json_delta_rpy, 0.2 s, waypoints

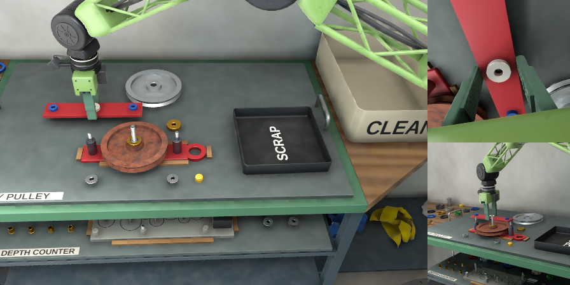R 1122 15 43, 0 0 -100, 39 -92 0, 50. Camera 567 758 775, 21 -70 -68, -94 -33 4

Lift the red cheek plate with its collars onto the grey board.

{"arm": {"position": {"x": 0.0, "y": 0.1, "z": -17.0}, "rotation": {"roll": -0.1, "pitch": -0.2, "yaw": 0.0}, "grip": 0.38}}
